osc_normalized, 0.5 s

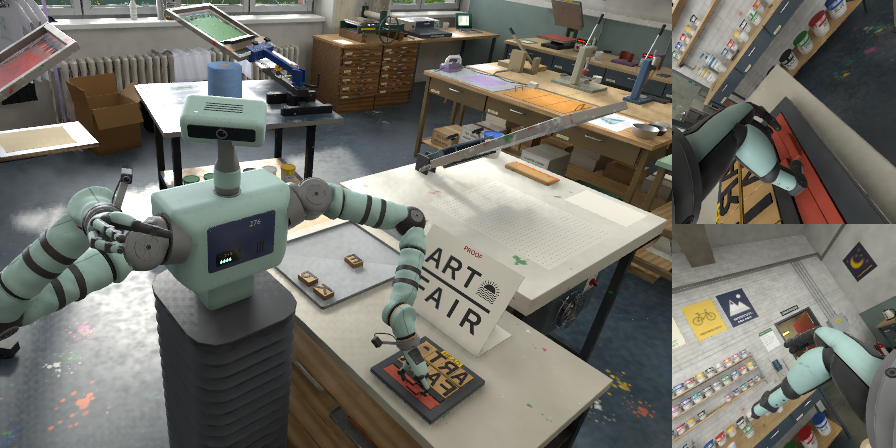R 397 -346 677, 88 48 3, 44 -82 35, 81, tips 13 -10 103, 18 89 104, 3 90 105. L 452 302 31, 1 0 -100, -100 -2 -1, 34, tips 14 -7 92, 13 -71 93, 5 -37 55. Base. Camera 1043 -560 1083, -65 58 -49, 63 77 9

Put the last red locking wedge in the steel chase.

[-0.006, 0.000, 0.003, 0.000, 0.000, 0.000, -1.00, 0.000, 0.000, 0.000, 0.000, 0.000, 0.000, 0.000, 0.000, 0.000, -0.235, -0.033, 0.447, 0.000, 0.000, 0.000, -0.01, -0.004, 0.005, 0.013, -0.001, -0.015, 0.013, 0.000, 0.000, 0.030, 0.000, 0.000, 0.000]
